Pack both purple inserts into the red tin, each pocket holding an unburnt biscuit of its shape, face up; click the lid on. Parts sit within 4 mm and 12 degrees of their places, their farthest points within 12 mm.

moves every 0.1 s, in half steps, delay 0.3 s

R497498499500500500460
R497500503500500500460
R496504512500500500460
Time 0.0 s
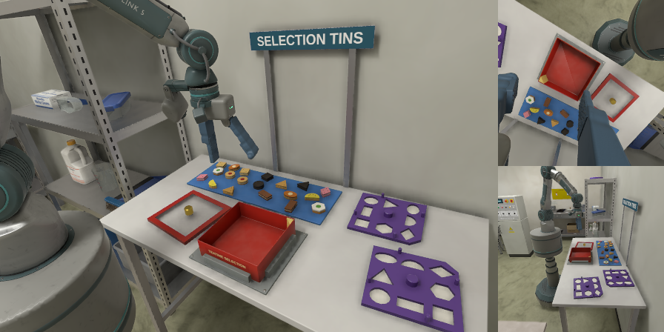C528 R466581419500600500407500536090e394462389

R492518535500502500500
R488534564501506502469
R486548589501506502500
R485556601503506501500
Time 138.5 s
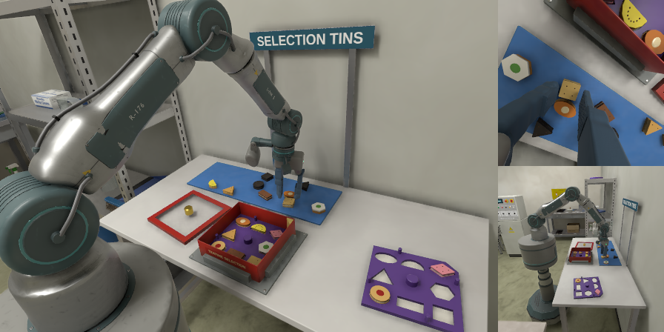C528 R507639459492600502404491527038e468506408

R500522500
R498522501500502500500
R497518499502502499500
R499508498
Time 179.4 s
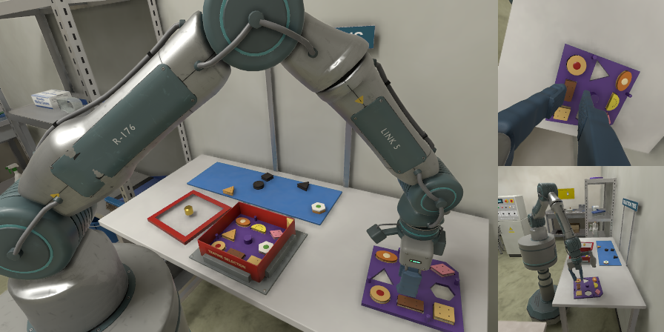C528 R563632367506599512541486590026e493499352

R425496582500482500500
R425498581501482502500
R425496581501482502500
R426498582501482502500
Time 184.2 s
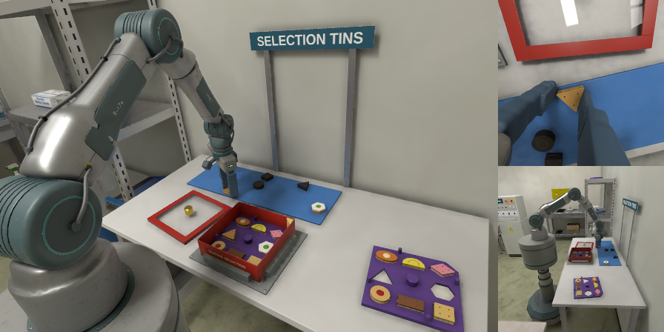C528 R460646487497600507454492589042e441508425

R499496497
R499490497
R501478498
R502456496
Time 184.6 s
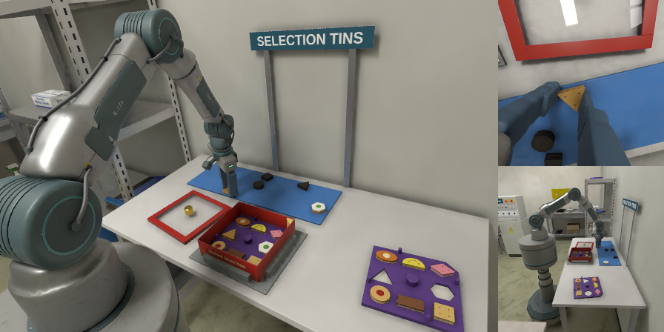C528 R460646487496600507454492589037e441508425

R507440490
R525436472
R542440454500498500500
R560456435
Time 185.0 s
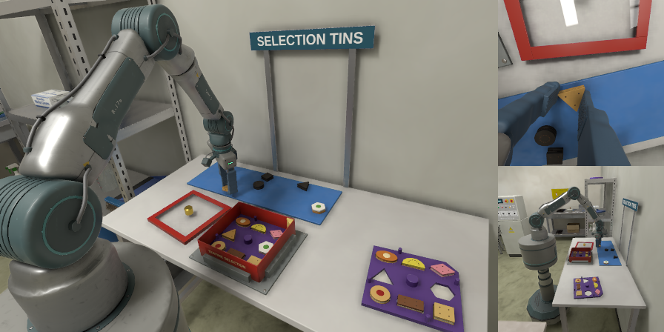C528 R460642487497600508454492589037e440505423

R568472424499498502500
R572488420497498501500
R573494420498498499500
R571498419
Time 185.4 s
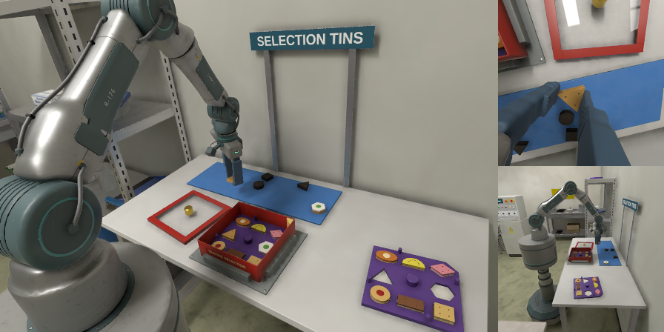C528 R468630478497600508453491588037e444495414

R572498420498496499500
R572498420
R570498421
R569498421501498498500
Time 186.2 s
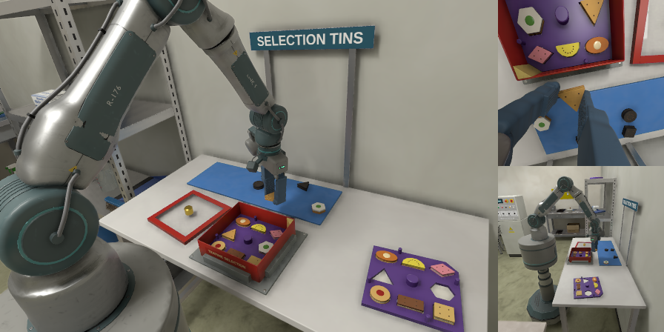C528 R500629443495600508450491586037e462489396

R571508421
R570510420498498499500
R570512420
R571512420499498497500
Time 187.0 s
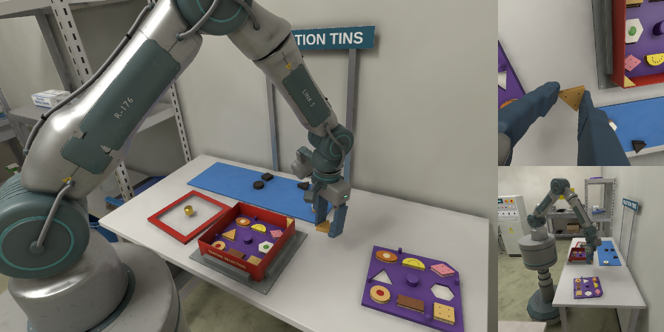C528 R531632409495600507447491584037e481494377

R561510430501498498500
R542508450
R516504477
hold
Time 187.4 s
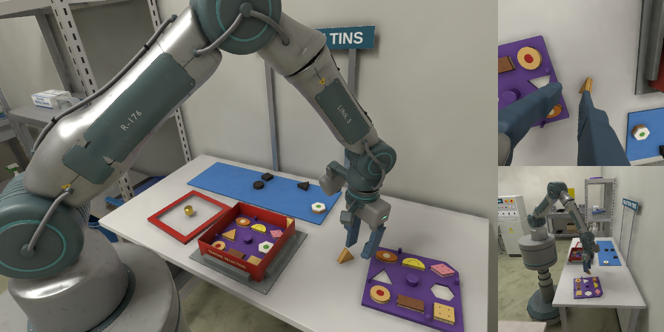C528 R545635394495600507446491583033e490500368

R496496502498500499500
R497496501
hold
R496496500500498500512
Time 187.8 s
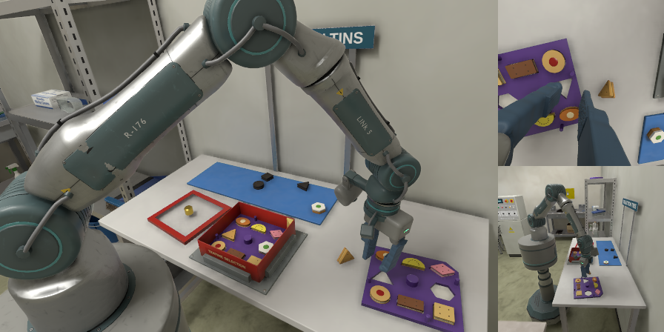C528 R552637386495600508445491583033e493502364

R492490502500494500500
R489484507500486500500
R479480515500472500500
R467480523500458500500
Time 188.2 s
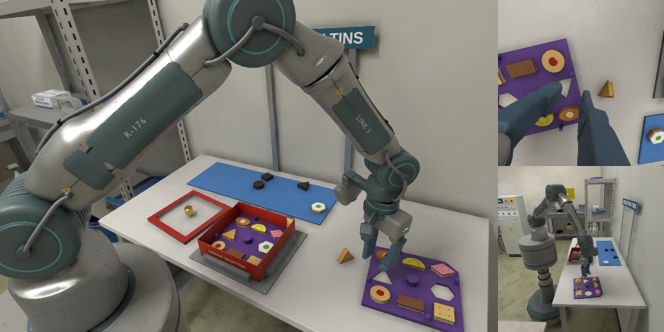C528 R552637386495600507445492583033e493502365

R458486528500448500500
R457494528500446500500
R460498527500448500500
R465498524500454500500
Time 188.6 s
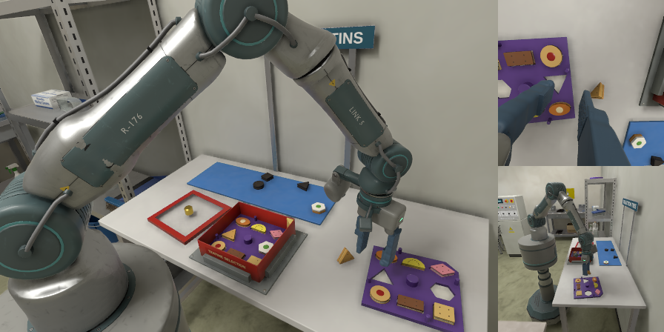C528 R548634389494600506429492570045e490499367

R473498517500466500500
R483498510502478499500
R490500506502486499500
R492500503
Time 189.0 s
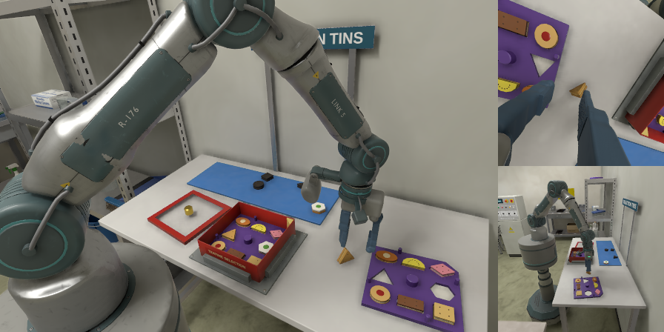C528 R540634395493600503408492538045e487497371

hold
R497498499
R497498499500500500500
hold
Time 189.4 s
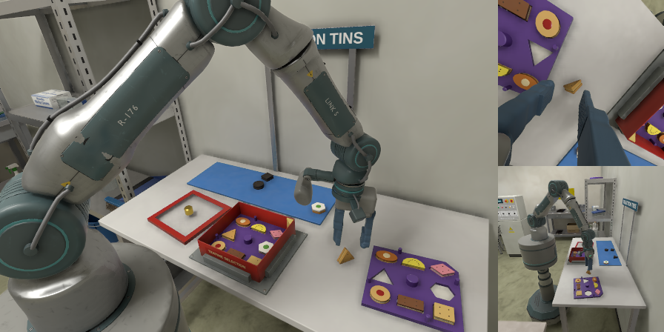C528 R537634397493600502404492527045e486496373

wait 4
R496496501
hold
hold
hold
R497498499500510500500
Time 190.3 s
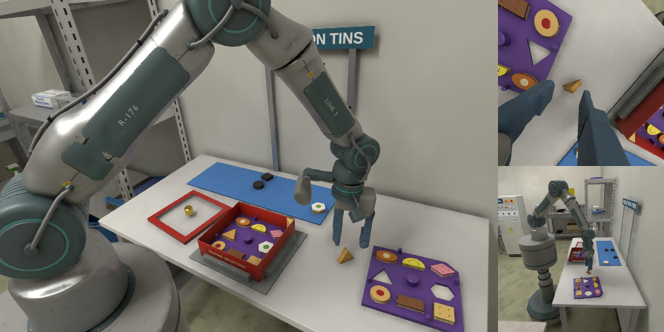C528 R537634397493600502404492527045e486496373

R500500500500524500500
R501502502500538500500
R504502505500552500500
R504504504500562500500
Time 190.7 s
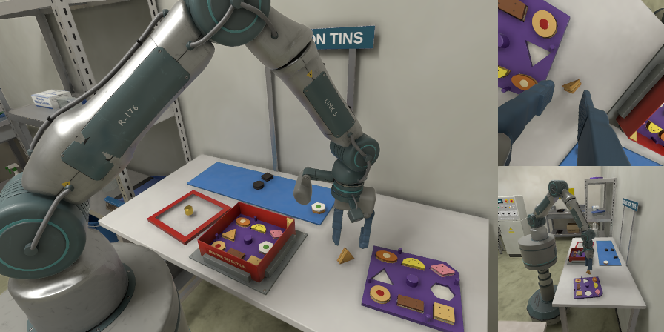C528 R537634397493600503405492532045e486496373

R505506504500568500500
R503508503500568500500
R503508503500562500500
R502510501500548500500
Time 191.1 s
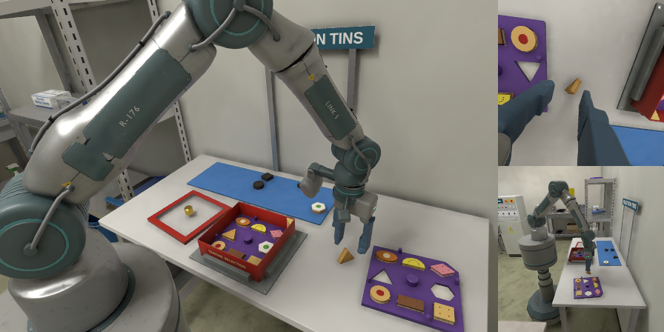C528 R539636398494600505426492567045e486497373

R502512501500534500500
R501512498501520498500
R500510496
R498506493
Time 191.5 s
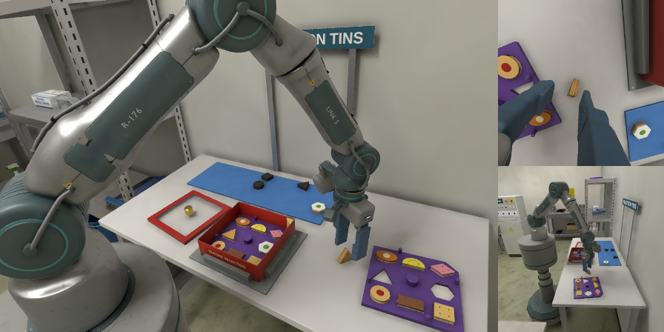C528 R539638399496600507459492591045e487499373

R501504490
R505500485500500500500
R506496483
R504494482
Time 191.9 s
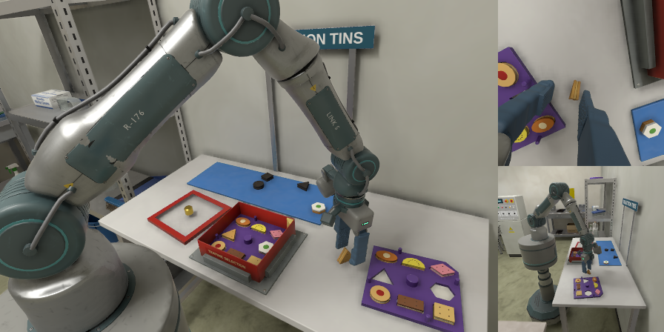C528 R540641398497600508465492593045e489500373

R504494482
R503494486
R501492490
hold
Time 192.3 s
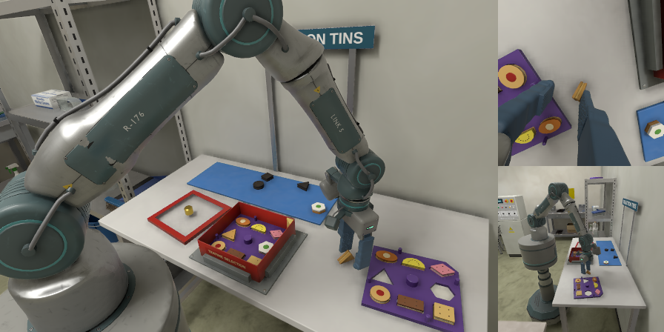C528 R541641395497600508465492593045e489500371

hold
hold
R496500501500500500497
R493506502
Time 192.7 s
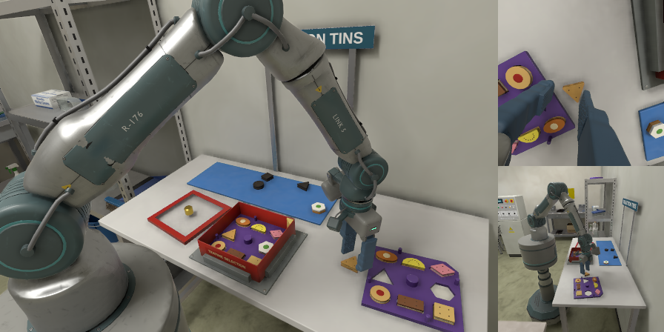C528 R542640393497600508465492593045e490500369

R491512501
R491518501
R491524501
R493524502
R496518501
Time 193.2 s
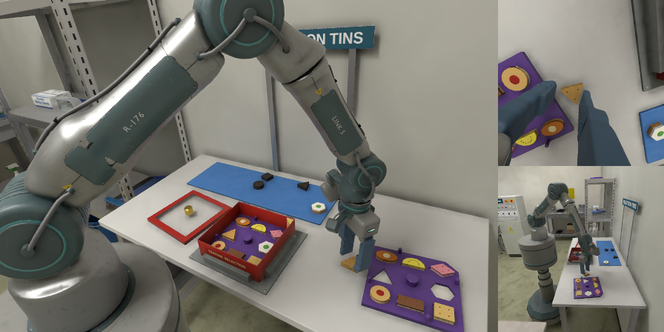C528 R541642393497600508465492593042e490501370

R498512499
R499506497
hold
hold
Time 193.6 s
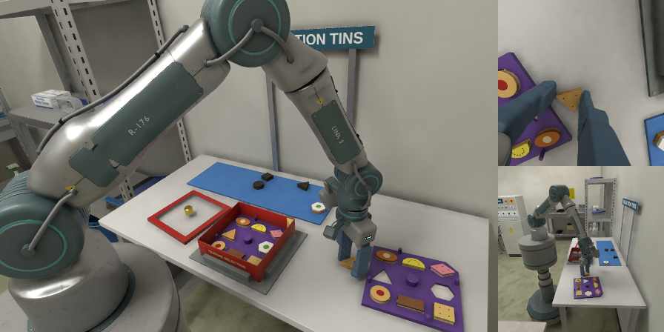C528 R540647394497600508465492593042e492504371

R498496499499500497491
hold
R497498501500500500500
R498498499
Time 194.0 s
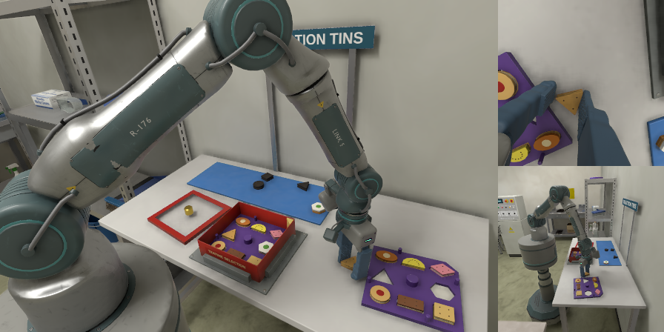C528 R540648394497600508465492593042e492505371

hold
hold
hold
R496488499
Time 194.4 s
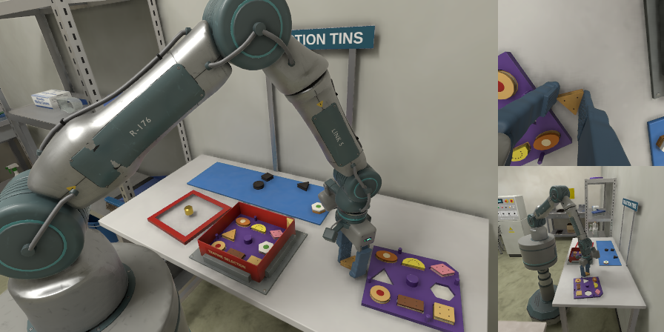C528 R540648394497600507465492593037e492505371

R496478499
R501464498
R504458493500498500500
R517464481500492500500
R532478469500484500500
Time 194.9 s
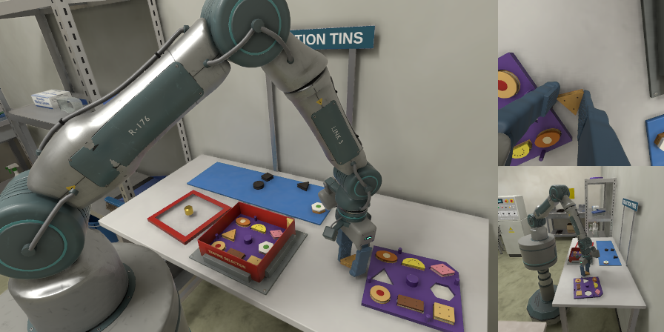C528 R540646394497600507465492593037e491503371

R544490461500480500500
R545496458500478500500
R539498463500480500500
R531498471500484500500
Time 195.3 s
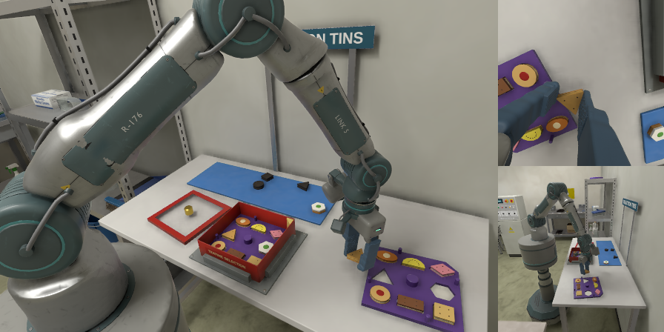C528 R544640390497600507459492591037e491500368

R520500481498490499500
R509500489
R503500495
R499502497501500498500
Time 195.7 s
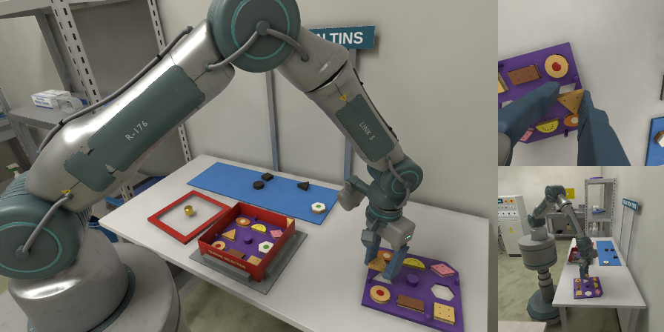C528 R553640382495600507446492584037e495504363

hold
hold
hold
R497502498
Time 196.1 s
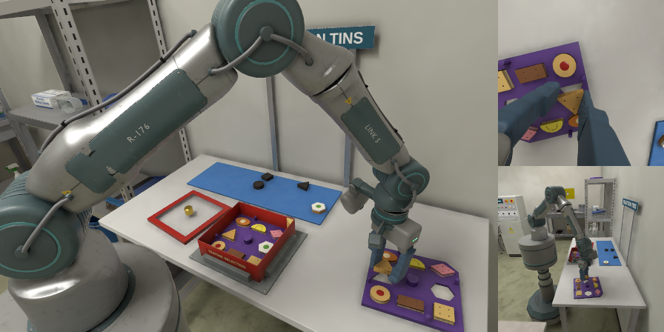C528 R555640381496600506445492583037e496505362

R497508498
R497516498
R497518501
R497516501
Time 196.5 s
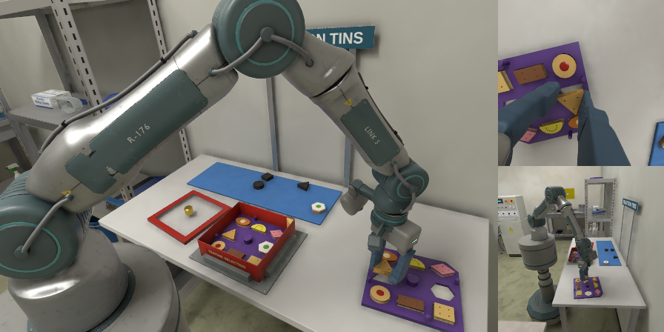C528 R555641381496600506445492583037e496506362

R498512499
R497508498
hold
R498498499
